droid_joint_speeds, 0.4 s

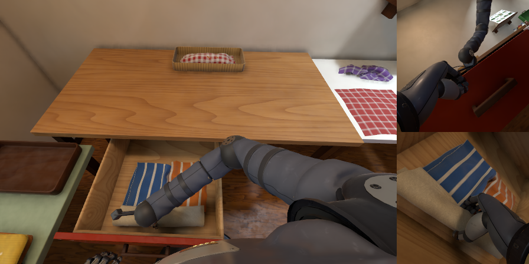R joints 49 -1 -113 86 33 -79 121, 295 94 648, -33 9 -94, 91 -23 -35, 64, tips 15 9 125, 21 86 126, 4 88 124, -12 86 121, -28 88 110. L joints 22 70 -122 107 -122 -76 145, 181 209 782, 56 -55 -61, -43 43 -79, 0, tips 15 -43 124, 21 -53 125, 4 -51 125, -12 -51 121, -27 -53 109. Torso joints 704. Base. Head -18 54. Camera 119 -22 1405, 56 -18 -81, -31 -95 0

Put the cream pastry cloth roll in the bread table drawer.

[-0.08, 0.03, 0.10, 0.04, -0.08, -0.08, -0.06, 0.29, 0.001, 0.011, 0.000, 0.000, 0.002, 0.000, 0.000, -0.003, 0.002, 0.000, -0.005, 0.000, 0.000, -0.003, -0.001, 0.00, 0.00, 0.00, 0.00, 0.00, 0.00, 0.00, 1.00, 0.000, 0.000, 0.000, 0.000, 0.000, 0.000, 0.000, 0.000, 0.000, 0.000, 0.000, 0.000, 0.000, 0.000, 0.000, 0.000, 0.000, 0.000, 0.000, 0.00, 0.00]
